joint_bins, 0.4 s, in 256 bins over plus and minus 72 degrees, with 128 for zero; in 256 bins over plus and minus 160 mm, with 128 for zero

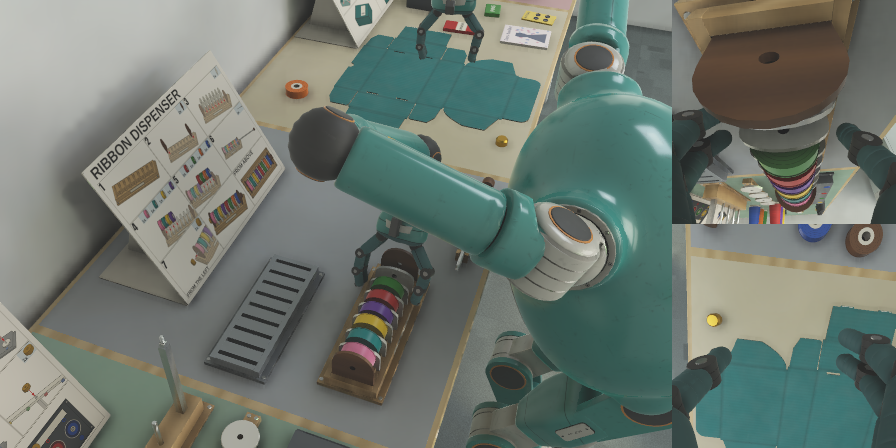R joints 115 116 -76 114 120 -94 16, 379 -402 989, -3 17 -98, 99 17 0, 87, tips 0 -52 146, 12 51 147, -12 52 147. L joints 138 42 -110 132 102 -82 99, 321 145 836, 2 47 -88, -99 15 6, 88, tips 0 52 145, 12 -54 146, -12 -51 147. Torso joints 382. Base. Camera 101 935 1750, 27 -68 -68, -93 -37 -1

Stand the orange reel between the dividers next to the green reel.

122 121 124 111 133 140 131 175 128 128 128 128 128 128 128 128 128 136 138 134 129 141 122 124 177 128 128 128 128 128 128 128 128 128 128 128 128 128
